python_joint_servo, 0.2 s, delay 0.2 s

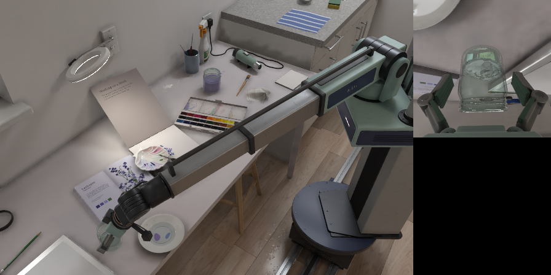R joints -34 81 254 251 -25 -61 55, 956 505 38, 50 -11 -86, 22 98 0, 96. Torso joints 642. Base. Camera 626 1159 1056, 2 -74 -67, -100 -2 -1
arm.servo_j([-0.589, 1.416, 0.254, 0.251, -0.434, -1.068, 0.955])
arm.gripper.move(0.096)
torso.move(0.642)
base.move(0.000, 0.000, 0.000)

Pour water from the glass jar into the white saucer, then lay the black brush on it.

arm.servo_j([-0.610, 1.459, 0.241, 0.239, -0.432, -1.115, 0.955])
